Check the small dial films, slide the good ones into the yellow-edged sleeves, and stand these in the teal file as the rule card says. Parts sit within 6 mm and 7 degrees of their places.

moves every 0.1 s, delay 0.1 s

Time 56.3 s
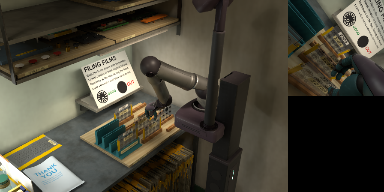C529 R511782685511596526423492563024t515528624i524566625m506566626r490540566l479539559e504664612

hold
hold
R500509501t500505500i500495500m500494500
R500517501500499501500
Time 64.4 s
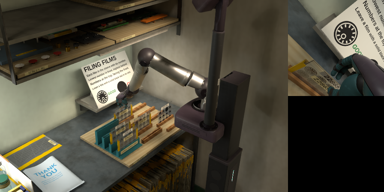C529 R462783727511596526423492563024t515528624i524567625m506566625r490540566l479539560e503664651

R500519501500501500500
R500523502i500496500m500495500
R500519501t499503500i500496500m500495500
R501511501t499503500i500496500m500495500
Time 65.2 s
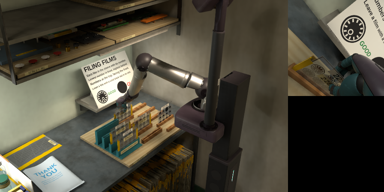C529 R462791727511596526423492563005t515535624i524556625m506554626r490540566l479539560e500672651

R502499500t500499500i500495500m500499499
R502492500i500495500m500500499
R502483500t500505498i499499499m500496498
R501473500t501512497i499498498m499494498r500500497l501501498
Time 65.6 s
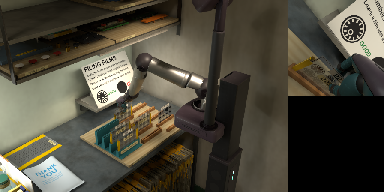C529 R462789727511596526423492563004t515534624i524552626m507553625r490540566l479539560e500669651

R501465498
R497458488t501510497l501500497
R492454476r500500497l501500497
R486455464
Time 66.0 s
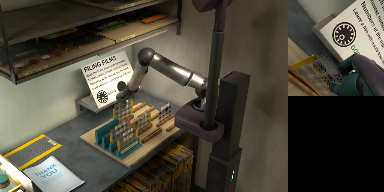C529 R461775724511596526423492563002t515537624i524554625m506552626r490540563l479539557e504659646

R484459457501500499500t500508498i499496499r500500497l500500498
R483464453502500499500t500509497m500494497r500500497l500500498
R482469450503500498500t500511497i499495499m500493497l500500498
R486478445503500498500t501512496i499495498r500501497l500501498
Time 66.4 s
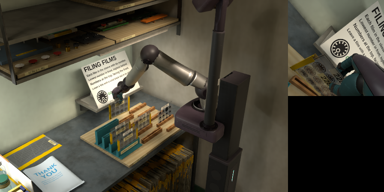C529 R454762708512595528423491563002t515536624i523554625m506552625r490540559l479540554e507653626

R490487441503500497500l500501498
R495494438t500510497i499496498m499494497
R496498438502500498500t500509497i499497499m499495497r499501498l500501499
R497503440t500508497l500501499
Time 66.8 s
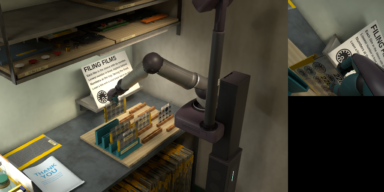C529 R452759689514594530423491563001t515537624i523554625m506552626r490541557l479540552e511657602

R497508444r499501499
R498514458r500502499
R499516473
R500512488
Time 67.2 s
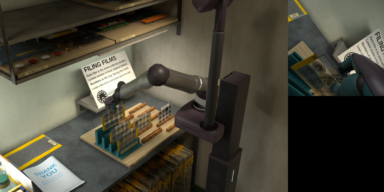C529 R450762671515594531422491563002t515536624i523554625m506552625r490543556l478541551e515664588

hold
hold
hold
hold
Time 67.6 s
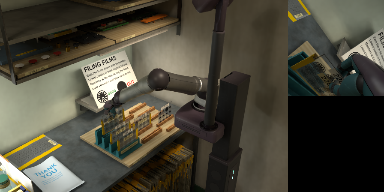C529 R450765669515594531422492563002t515536624i523554625m506552625r490543556l478541551e515665587

R501499501499496499500
R500499501498493498500t499508498i500497499
R500499501497491498500
R500498501498492498500
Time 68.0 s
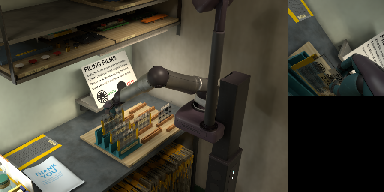C529 R450765670515594530418495556002t515536624i524554625m506552625r490543556l478541551e515661591

hold
R501498500499497499500
hold
hold
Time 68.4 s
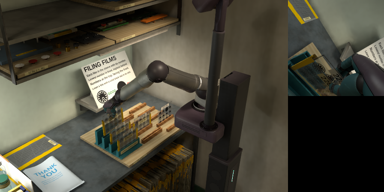C529 R449764670515594530416496554002t515536624i524554625m506552625r490543556l478541551e514658595

hold
R502502500500502500500
R502504500499503499500
R502507500
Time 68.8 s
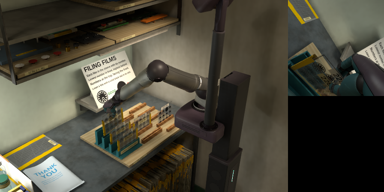C529 R450765669516594529416497555002t515536624i524554625m506552625r490543556l478541551e514659594

R501508500
R500509498
R499509497
R500510499499500502500
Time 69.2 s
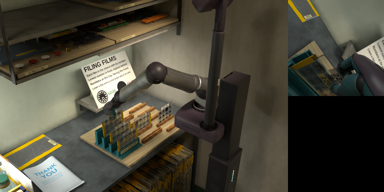C529 R449769669516594528417498556002t515536624i524554625m506552625r490543556l478541551e513662594

R503512502497500503500
R505516505496501504500
R506519505496500504500
R504516504
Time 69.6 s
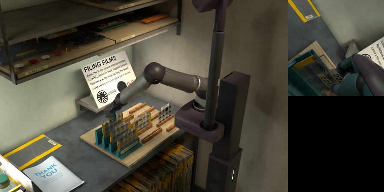C529 R450775670512596524417497556002t515536624i524554625m506552625r490543556l478541551e510662598

R503511501
R502505500
Rt498509497i499498499
hold
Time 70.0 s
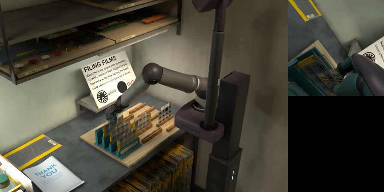C529 R450777670512596524417496556002t515536624i524554625m506552625r490543556l478541551e509664599

hold
Rt499504499i500499500m500497499
R502496501t501500500i501500500m500499500
R502487501t500497500i500502500m500502500
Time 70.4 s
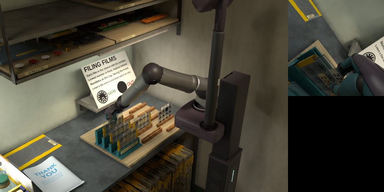C529 R450777670512596524417496556003t515535625i524555625m506552626r490543556l478541551e509664599

R502476501t500496500i500504500m500504500
R504461502t500490500i500511500m500514500r500499502l500499502
R510452505500501500500t500492500i500510500m500513500r500496504l500499504
R525459516500502501500t500496500r500499505l500499503
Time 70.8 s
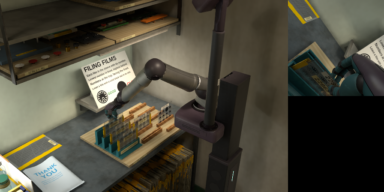C529 R451766671512596524417496556021t515527625i524563625m506563626r490542558l478541553e514655600

R541476526500502501500m500503500r500499503l501499505
R551493533501503501500r500501505
R554504535501504501500l501499504
R554512534502505501500
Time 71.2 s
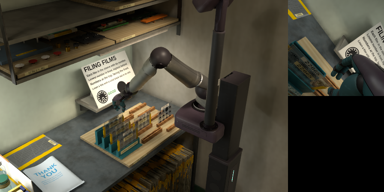C529 R466761681511596524419495559024t515527624i523566625m506566626r490541563l479539558e518645607

R554517533502504502500r500500502
R553523533502504502500l500500501e485507530
R551528532r500499501e480513535
R545534528r500499501e475522537
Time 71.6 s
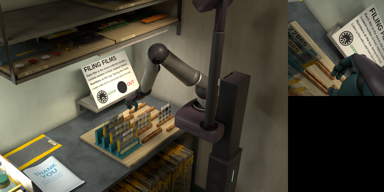C529 R486770694510596526422491563024t515527624i523566625m506566626r490541565l479539560e514647618

R538538523500501500500
R526537515
R514531508
R505519502
